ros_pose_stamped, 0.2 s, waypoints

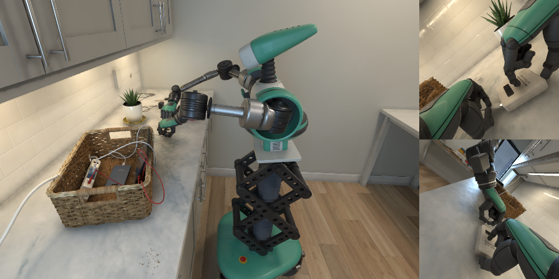R 520 -198 940, 8 32 -94, 15 93 33, 24, tips 15 19 124, 15 74 125, 6 43 74, -10 40 66, -22 39 59. L 532 -88 923, 27 -4 -96, -96 4 -27, 0, tips 14 -38 107, 19 -50 108, 7 -45 63, -10 -43 56, -22 -42 51. Base. Camera 236 1007 1494, 4 -88 -47, -100 -5 1
right_pose: {position: {x: 0.5200, y: -0.1981, z: 0.9401}, orientation: {x: 0.080, y: 0.982, z: 0.166, w: 0.029}}
right_gripper: {position: 0.0244}
right_thumb: {thumb_x: 0.0151, thumb_y: 0.0194, thumb_z: 0.1242}
right_index: {index_x: 0.0147, index_y: 0.0741, index_z: 0.1252}
right_middle: {middle_x: 0.0063, middle_y: 0.0435, middle_z: 0.0745}
right_ring: {ring_x: -0.0100, ring_y: 0.0401, ring_z: 0.0665}
right_little: {little_x: -0.0216, little_y: 0.0394, little_z: 0.0590}
left_pose: {position: {x: 0.5321, y: -0.0877, z: 0.9226}, orientation: {x: -0.685, y: 0.716, z: -0.108, w: 0.086}}
left_gripper: {position: 0.0000}
left_thumb: {thumb_x: 0.0142, thumb_y: -0.0381, thumb_z: 0.1067}
left_index: {index_x: 0.0192, index_y: -0.0505, index_z: 0.1084}
left_middle: {middle_x: 0.0067, middle_y: -0.0448, middle_z: 0.0627}
left_ring: {ring_x: -0.0104, ring_y: -0.0428, ring_z: 0.0564}
left_little: {little_x: -0.0219, little_y: -0.0415, little_z: 0.0511}
base: {forward: 0.0000, left: 0.0000, turn_left: 0.000}

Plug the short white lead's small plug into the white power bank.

right_pose: {position: {x: 0.5201, y: -0.1994, z: 0.9298}, orientation: {x: 0.081, y: 0.984, z: 0.155, w: 0.025}}
right_gripper: {position: 0.0215}
right_thumb: {thumb_x: 0.0151, thumb_y: 0.0189, thumb_z: 0.1247}
right_index: {index_x: 0.0155, index_y: 0.0683, index_z: 0.1251}
right_middle: {middle_x: 0.0062, middle_y: 0.0436, middle_z: 0.0740}
right_ring: {ring_x: -0.0100, ring_y: 0.0409, ring_z: 0.0660}
right_little: {little_x: -0.0214, little_y: 0.0394, little_z: 0.0587}
left_pose: {position: {x: 0.5328, y: -0.0890, z: 0.9213}, orientation: {x: -0.685, y: 0.716, z: -0.107, w: 0.085}}
left_thumb: {thumb_x: 0.0182, thumb_y: -0.0431, thumb_z: 0.1037}
left_index: {index_x: 0.0202, index_y: -0.0455, index_z: 0.1044}
left_middle: {middle_x: 0.0067, middle_y: -0.0448, middle_z: 0.0647}
left_ring: {ring_x: -0.0104, ring_y: -0.0423, ring_z: 0.0579}
left_little: {little_x: -0.0212, little_y: -0.0417, little_z: 0.0517}
base: {forward: 0.0000, left: -0.0001, turn_left: 0.000}
